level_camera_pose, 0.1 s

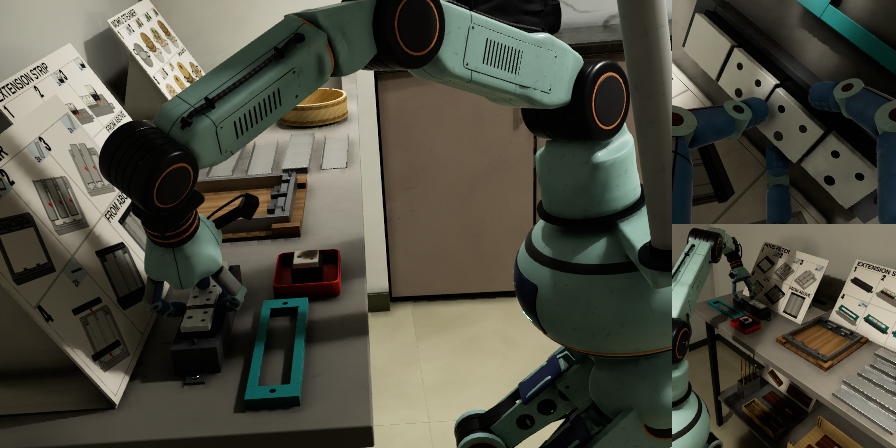R -204 455 918, 1 85 53, 3 53 -85, 38, tips 0 -20 143, 29 11 146, -28 10 146. Base. Camera 510, -3 38 93, 100 9 0
R449614480501585553503553415038t500500500i500500500m500500500 B500500500

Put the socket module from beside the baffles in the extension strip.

R449612478501589546502546411056t500486503i505507501m495507501
